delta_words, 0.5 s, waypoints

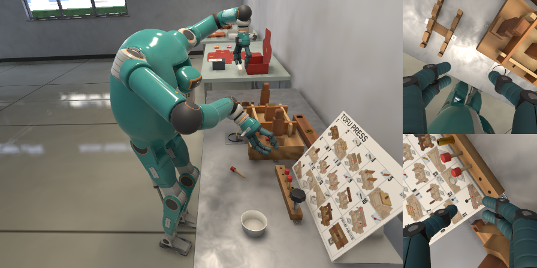R 244 553 809, 67 64 -36, -40 73 56, 36, tips 0 -27 146, 12 26 147, -12 26 146. L 198 350 1311, 1 100 0, 43 0 -90, 56, tips 0 37 146, 12 -36 147, -12 -36 146. Base. Camera 1418, -2 51 86, 100 5 0

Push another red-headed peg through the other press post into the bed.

R right 21 up 15 near 38 tipaway 23 cw 40 tipright 17 close 1t500501499i500500499m500501500 L right 0 open 1t500501500i500500500m500500500
